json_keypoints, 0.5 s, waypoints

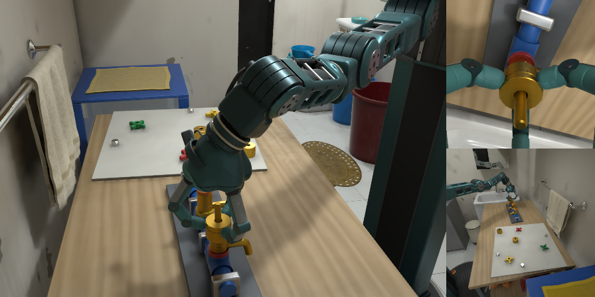R 709 171 102, 0 0 -100, -86 51 0, 35, tips 0 -26 136, 22 13 136, -23 13 136. Base. Camera 968 602 504, -47 -75 -46, -85 53 0
{"arm": {"points": [709.4, 170.8, 221.9, 732.9, 156.8, 101.9, 685.6, 184.7, 101.9], "thumb": [0.0, -25.8, 136.0], "index": [21.7, 12.5, 136.3], "middle": [-22.8, 13.2, 136.3]}, "base": [0.0, 0.0, 0.000]}

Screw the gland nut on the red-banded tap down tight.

{"arm": {"points": [709.5, 171.1, 221.9, 741.5, 160.1, 102.0, 678.0, 181.9, 101.9], "thumb": [0.0, -31.8, 136.0], "index": [28.0, 16.3, 136.4], "middle": [-27.7, 15.7, 136.4]}, "base": [0.1, 0.0, 0.000]}
